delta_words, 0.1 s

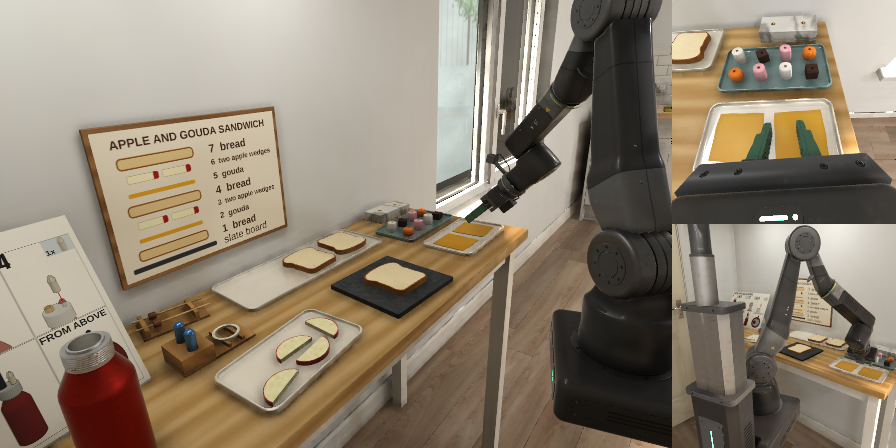R 360 387 1083, -55 71 44, 62 0 78, 34. Base. Camera 1294, -2 34 94, 100 7 0

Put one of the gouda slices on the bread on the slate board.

R down 3 away 1 tipaway 0 B500500500
